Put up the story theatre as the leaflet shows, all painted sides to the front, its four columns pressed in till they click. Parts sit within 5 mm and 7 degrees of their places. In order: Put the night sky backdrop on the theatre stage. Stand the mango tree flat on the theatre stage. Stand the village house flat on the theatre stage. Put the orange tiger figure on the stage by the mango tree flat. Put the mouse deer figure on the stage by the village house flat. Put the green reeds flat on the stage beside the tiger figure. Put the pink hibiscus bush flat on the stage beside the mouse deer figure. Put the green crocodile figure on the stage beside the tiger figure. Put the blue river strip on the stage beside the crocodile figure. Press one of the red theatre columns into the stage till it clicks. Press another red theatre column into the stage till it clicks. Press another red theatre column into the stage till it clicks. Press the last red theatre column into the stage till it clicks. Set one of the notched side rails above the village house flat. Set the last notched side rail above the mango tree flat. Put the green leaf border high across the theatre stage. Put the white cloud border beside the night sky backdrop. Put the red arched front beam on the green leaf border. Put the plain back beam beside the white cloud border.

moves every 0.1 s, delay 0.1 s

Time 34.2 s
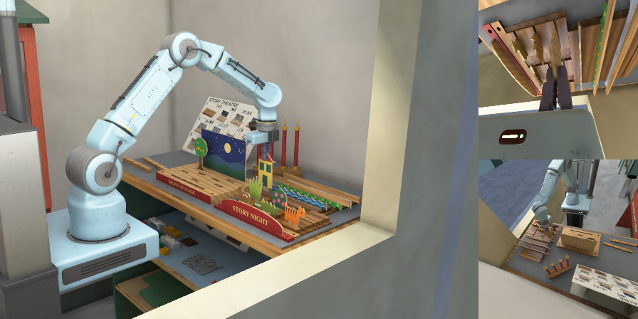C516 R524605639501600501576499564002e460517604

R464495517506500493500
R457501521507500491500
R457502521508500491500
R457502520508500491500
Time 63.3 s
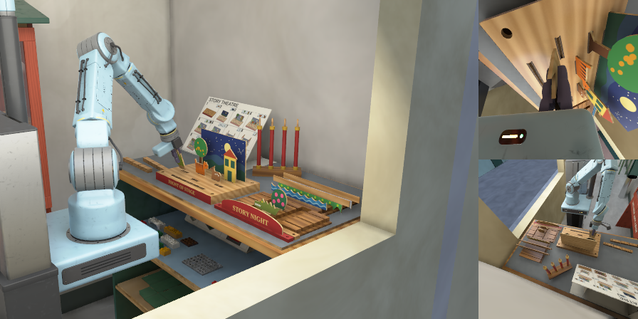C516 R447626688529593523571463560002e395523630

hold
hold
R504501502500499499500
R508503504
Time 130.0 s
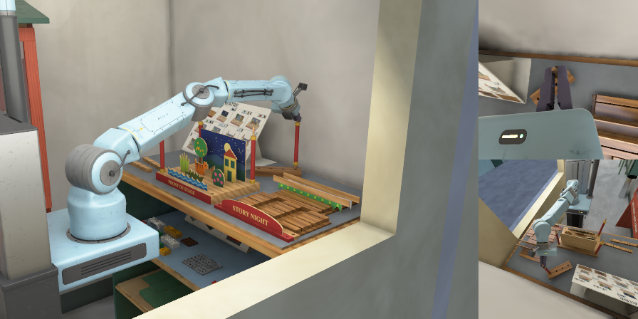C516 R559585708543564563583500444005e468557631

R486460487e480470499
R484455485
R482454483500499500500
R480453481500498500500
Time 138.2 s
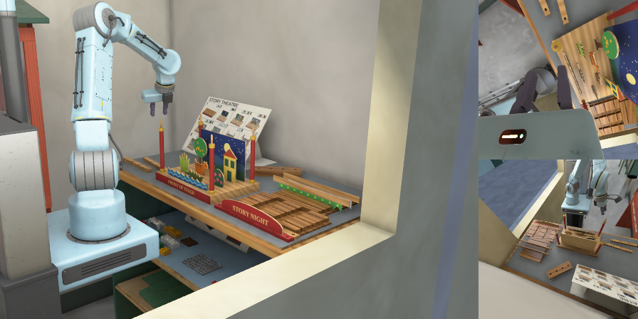C516 R430580688487594533588496547034e400503607

R466510536491495495500
R466513536492495496500
R467517535492495496500e481534537
R468521534492495496500e482538537
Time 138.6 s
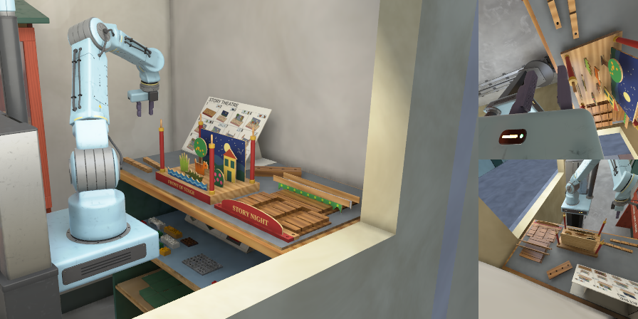C516 R415585704492598519584496554034e391517623

R470526532493495496500
R473531530493495497500
R477537527494496497500
R480542523495497498500
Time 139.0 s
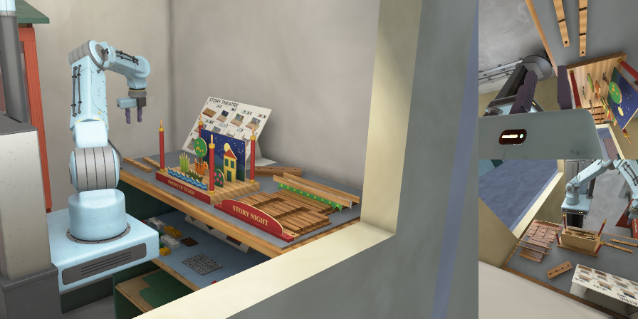C516 R403598718497600507580499560034e387535638

R483545518496498498500
R488547515497498498500
R492548511
R495546508499499500500
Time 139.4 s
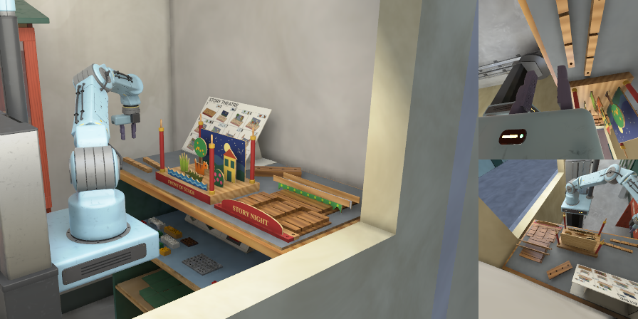C516 R396618726500600500578500563034e385553647

R497537504
R499528502
R500515500
hold
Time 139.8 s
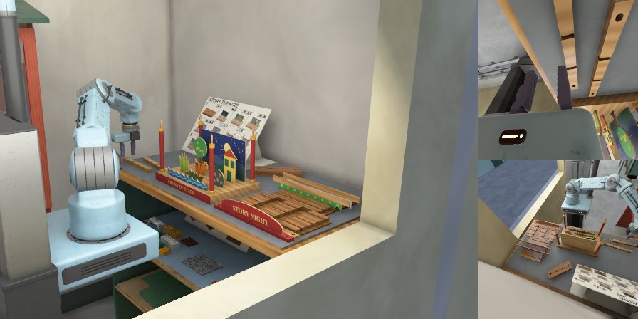C516 R395633728500600499577500563034e385560650

hold
hold
hold
R507505506
R514510512
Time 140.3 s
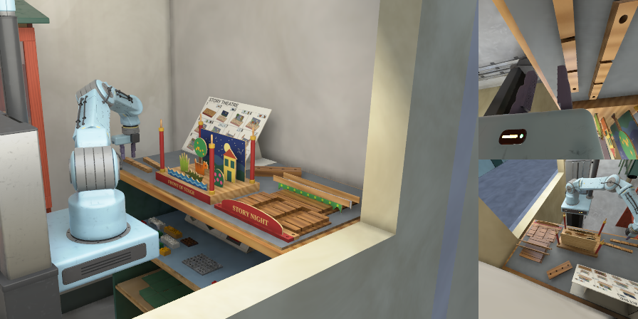C516 R395633728500600500577500563034e386562651

R517516513
R513518510
R505517504
R500513499
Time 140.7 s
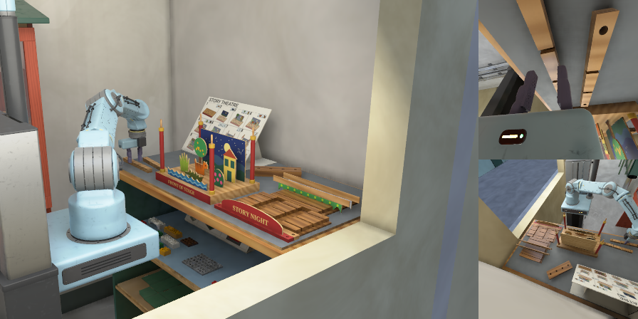C516 R401640733500600499578500563034e392571654

R497507498
R499502499500500499500
hold
R500500500500500500466
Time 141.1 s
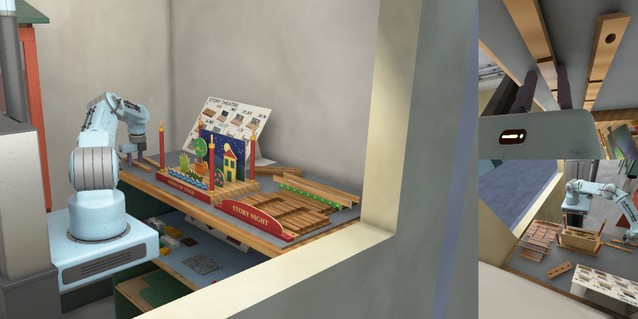C516 R401643732501600500577500563034e391571654

hold
hold
hold
hold
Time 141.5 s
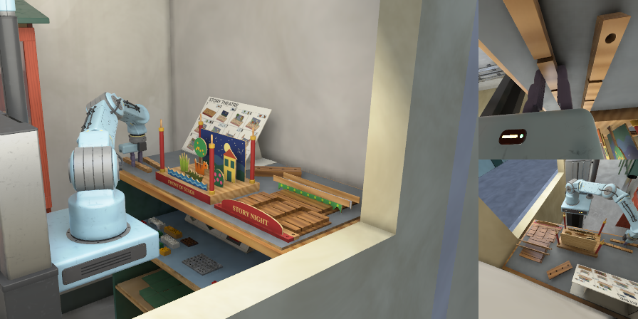C516 R401643732500600500577500563019e391571654

hold
hold
hold
hold
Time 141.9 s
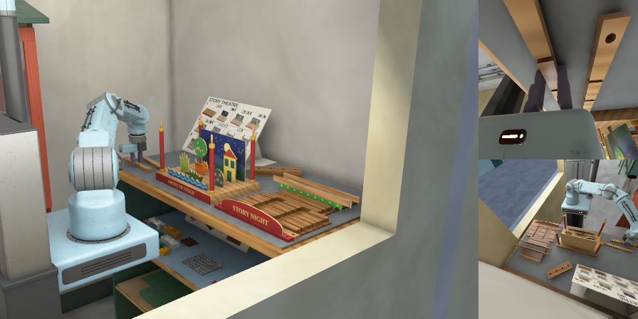C516 R401643732500600500577500563019e391571654

R500483498
R501466496
R502454494500499500500
R504450492500498500500
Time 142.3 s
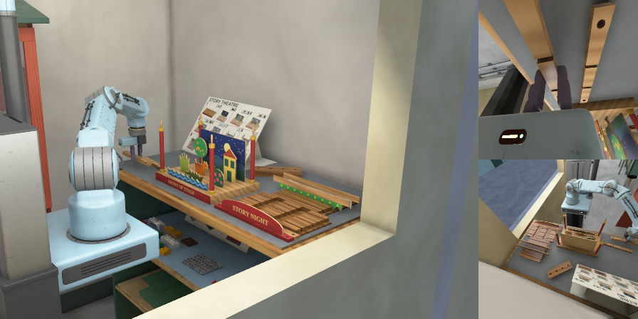C516 R401631731500600500577500564019e391562652

R507447489500496500500
R510448486500495500500
R515451484499493500500
R519454481499491500500
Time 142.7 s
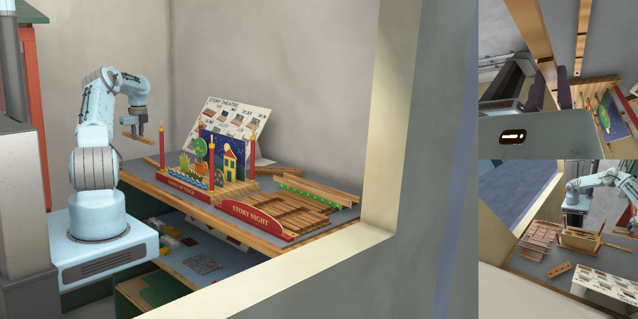C516 R406608725500600500572500570019e392546645

R523457478500489500500
R527460475500487499500
R531466472500486499500
R535471471499484500500
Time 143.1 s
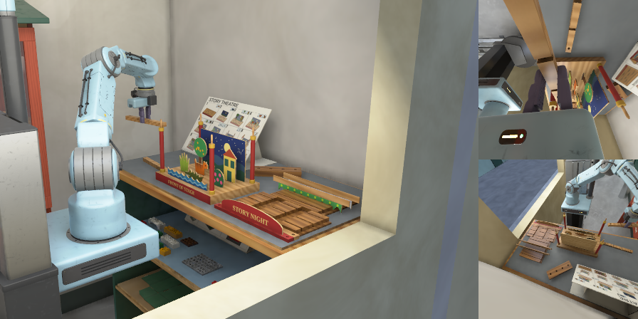C516 R417591714501600500557499582019e397529636

R537476469499483500500e515472478
R538481469500482500500
R538485469500482500500
R540487469499482500500
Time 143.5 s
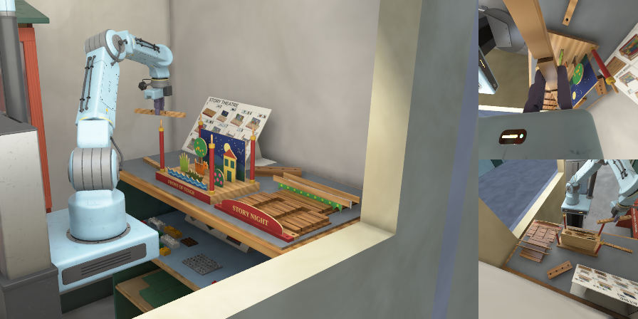C516 R434582700500600501532499595019e404517625

R539489469499482499500
R538489469500481499500
R538489469500482500500
R538490470500482500500
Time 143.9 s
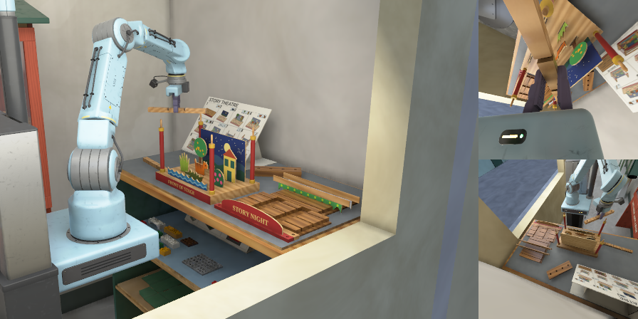C516 R451577686500600500505500600019e413509616

R538490469500482500500
R538489468500481500500
R539489469499481500500
R539489470499482499500
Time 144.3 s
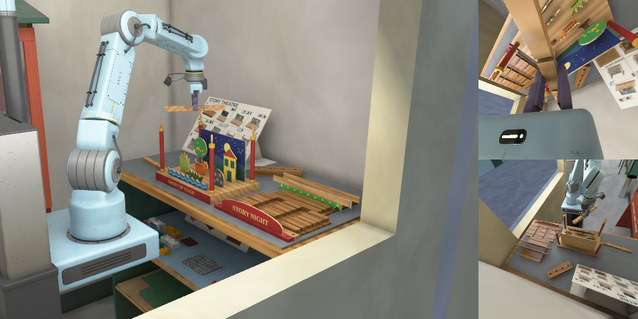C516 R468572673500600500476500597019e422504607

R538490469500482499500
R538490468500482500500
R538493469500481500500
R537499471500482500500
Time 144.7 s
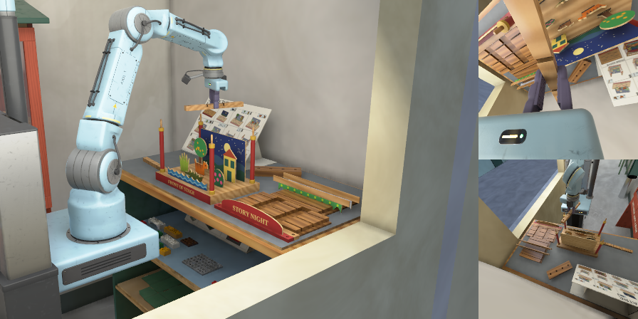C516 R485568659500600500450500586019e430502600

R532514474500485500500
R525528480500488499500
R514533489500493499500e508505506
R505527496
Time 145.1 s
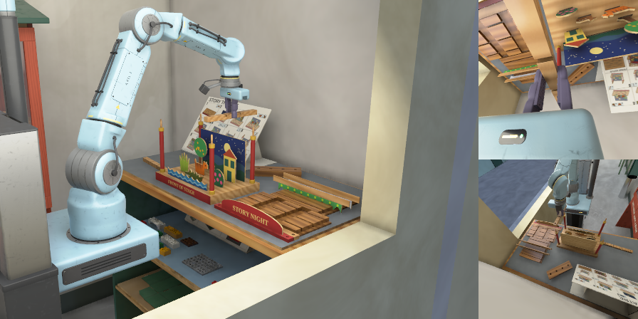C516 R496578650500600501435499576019e436503599

R501515499
R500505500500500500500
R500500500
hold
hold
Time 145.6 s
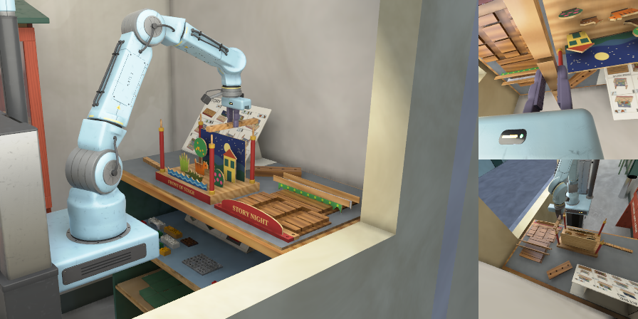C516 R496582650500600501435500576019e436504601

hold
R500504500499500500500
R500508500
R500509500499501501500
R500509500
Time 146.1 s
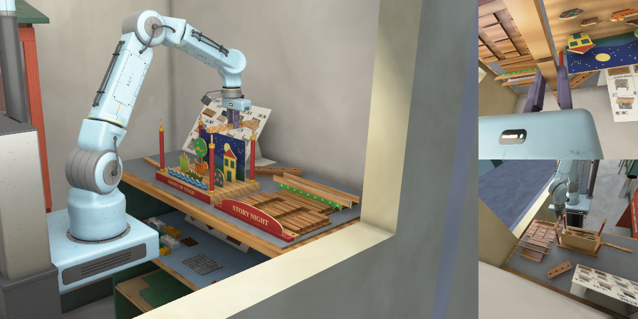C516 R496584650500600500435500576019e437505602

R501511500500500500500
R500515500
R500516500
R500515500
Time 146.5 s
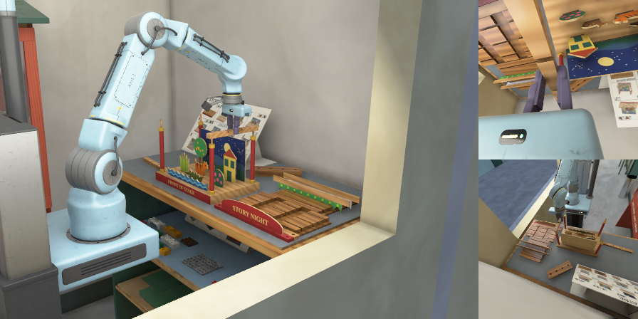C516 R496590650499600499435500576019e438506604

R500509500
hold
hold
hold
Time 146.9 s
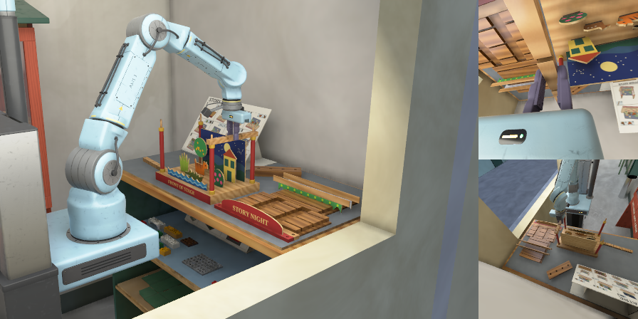C516 R496593650500600499435500576019e439507604

R500500500500500500510
R500500500500500500509
hold
hold
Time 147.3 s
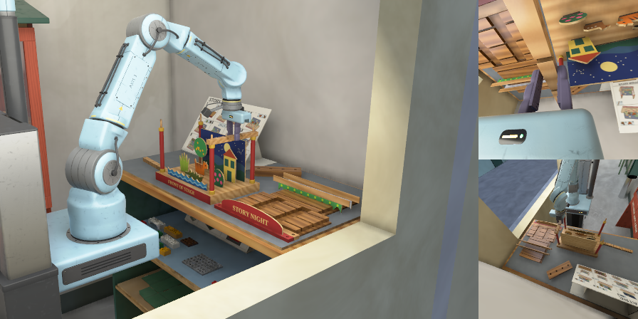C516 R496593650499600499435500576028e439507604

R500497500
R499491501
R498483502500499500500
R495474504500498500500
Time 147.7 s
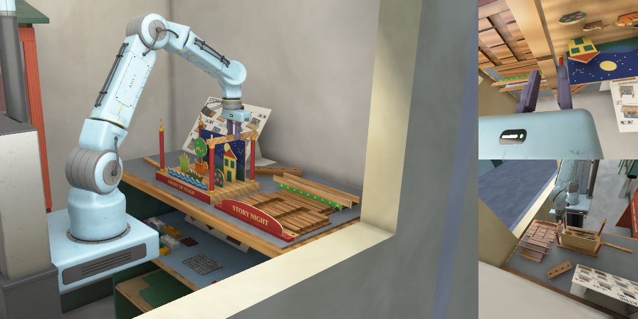C516 R496590650499600499435500576028e438506603

R486479511500494500506
R473494523500487500500
R465506531500483500500
R463510532500482500500
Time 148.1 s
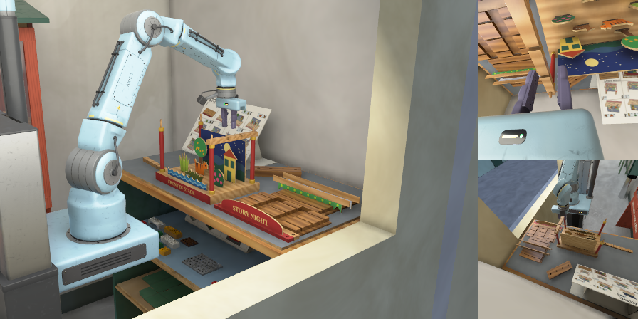C516 R487584657500600499425500566034e433504604

R462510531500482500500
R462509532500482500500
R462509532500482500500
R462509532500481500500
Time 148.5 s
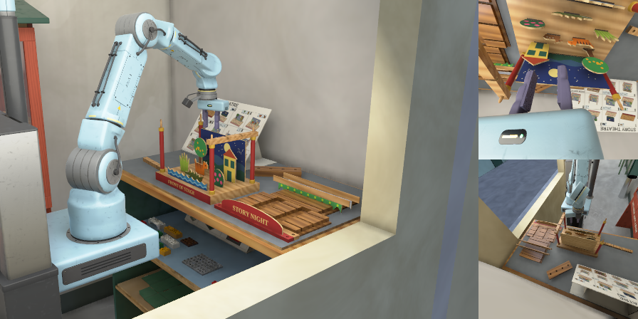C516 R471589671500600499410500543034e429507609

R463509531501482500500e487508517
R462509531501482500500
R461509532500482500500
R463509531500482500500
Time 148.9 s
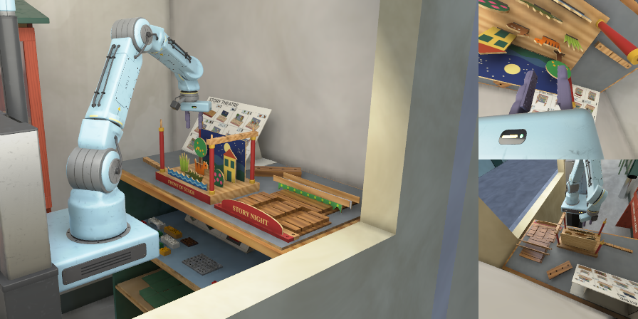C516 R454593685500600500401500516034e424511617

R462509532500481500500
R462509532500482500500
R462510532500482500500
R463509531501482500500
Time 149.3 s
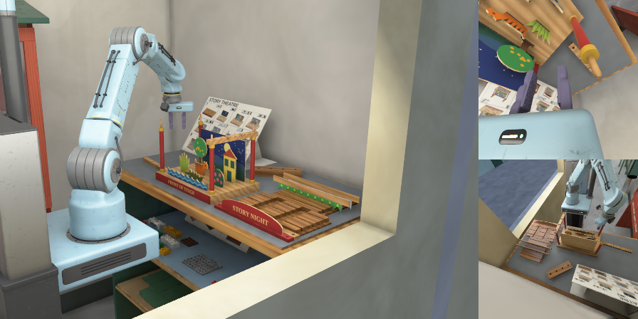C516 R437597699500600499401500488034e419518626

R462509531501482500500
R462509532500482500500
R464512531500483500500
R464518530500483501500
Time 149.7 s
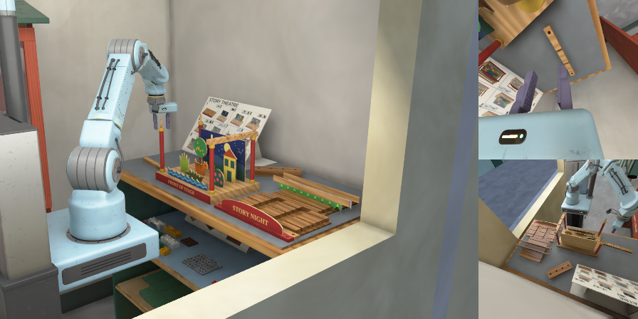C516 R420601713501600499408500461034e414529637

R469528525500485500500
R479540519501489500500
R488547510501494500500
R496548504
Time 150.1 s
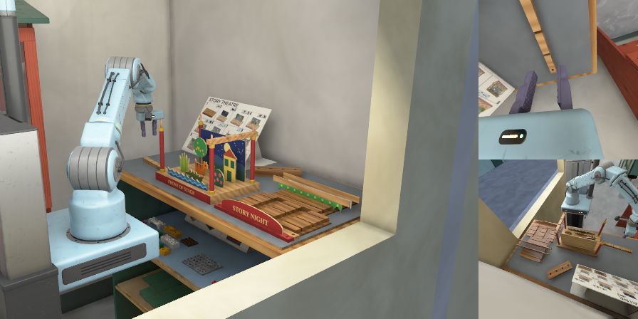C516 R409615723501600500418500443034e410543645

R499544501
R501535500
R501522499
R500508500
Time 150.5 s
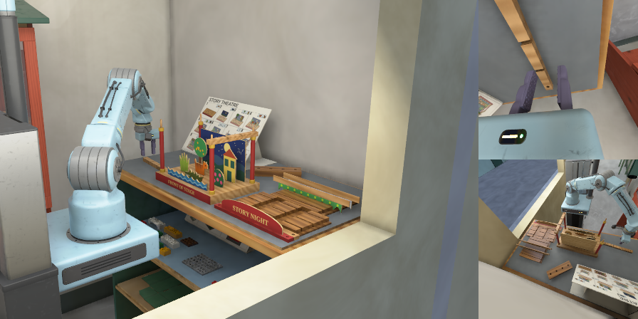C516 R408633724501600500418500443034e411549649

hold
R501500500
hold
hold
R507505505
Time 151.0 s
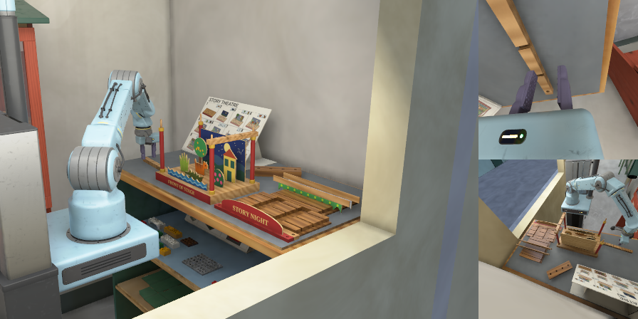C516 R408634724501600500418501443034e411550649

R515510509500500501500
R517516510
R513519509
R509518507
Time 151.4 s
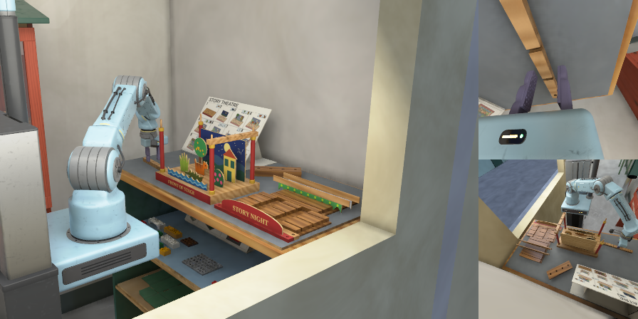C516 R414639727500600500418500443034e414558652

R506513504
R503506501
hold
hold
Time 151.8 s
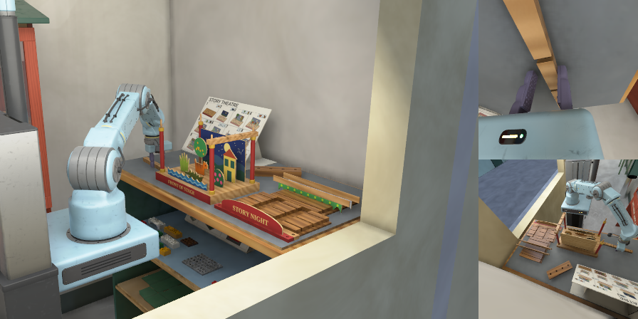C516 R416643729500600500418500443034e415561653

R500500500500501500466
hold
R500500500500500500500
hold
